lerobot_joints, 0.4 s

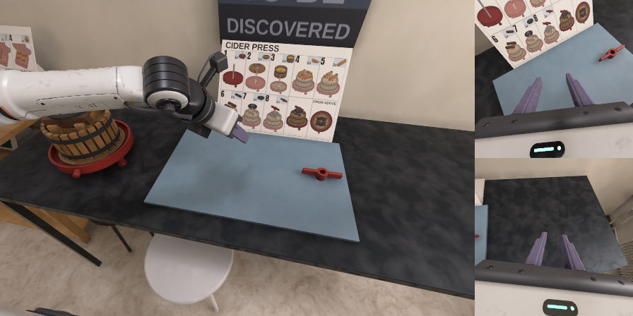R joints 97 98 -87 127 -117 71 51, 458 -473 199, 63 -21 -74, -31 -95 0, 34. L joints 91 46 -90 114 -120 64 53, 560 113 151, 59 -24 -77, -39 -92 -1, 58. Torso joints 263. Base. Head 12 46. Camera 149 17 494, 68 14 -72, 21 -98 0
{"right_j1.pos": 97.0, "right_j2.pos": 97.8, "right_j3.pos": -87.1, "right_j4.pos": 127.5, "right_j5.pos": -116.5, "right_j6.pos": 70.6, "right_j7.pos": 51.0, "right_grip.pos": 27, "left_j1.pos": 90.6, "left_j2.pos": 45.5, "left_j3.pos": -90.1, "left_j4.pos": 114.4, "left_j5.pos": -120.2, "left_j6.pos": 64.2, "left_j7.pos": 52.8, "left_grip.pos": 45, "t1.pos": 263.4, "forward.pos": 0.0, "left.pos": 0.0, "turn_left.pos": 0.0, "pan.pos": 12.0, "tilt.pos": 45.9}

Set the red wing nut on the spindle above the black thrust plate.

{"right_j1.pos": 96.8, "right_j2.pos": 97.9, "right_j3.pos": -87.3, "right_j4.pos": 127.5, "right_j5.pos": -116.7, "right_j6.pos": 70.2, "right_j7.pos": 51.0, "right_grip.pos": 27, "left_j1.pos": 87.8, "left_j2.pos": 29.1, "left_j3.pos": -90.4, "left_j4.pos": 95.1, "left_j5.pos": -103.5, "left_j6.pos": 53.7, "left_j7.pos": 19.4, "left_grip.pos": 45, "t1.pos": 264.9, "forward.pos": 0.0, "left.pos": 0.0, "turn_left.pos": 0.0, "pan.pos": 11.8, "tilt.pos": 46.0}
